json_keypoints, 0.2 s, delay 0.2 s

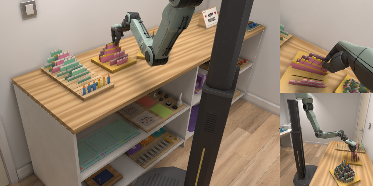R 590 -451 138, 15 -7 -99, 79 -59 16, 0, tips 20 49 148, 23 64 150, 8 54 76, -14 52 68. Base. Camera -168 1098 914, 29 -78 -56, -93 -37 4
{"arm": {"points": [571.6, -443.2, 255.9, 581.7, -445.5, 136.0, 597.4, -457.4, 139.2], "thumb": [20.3, 49.2, 148.0], "index": [23.1, 64.2, 149.6], "middle": [8.4, 53.6, 75.8], "ring": [-13.6, 51.9, 67.8]}, "base": [0.0, 0.0, 0.000]}

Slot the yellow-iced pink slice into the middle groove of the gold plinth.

{"arm": {"points": [572.3, -443.4, 254.3, 581.5, -445.4, 134.3, 597.3, -457.3, 137.3], "thumb": [23.6, 63.2, 143.2], "index": [25.0, 51.3, 145.1], "middle": [8.4, 53.6, 75.7], "ring": [-13.6, 52.0, 67.8]}}
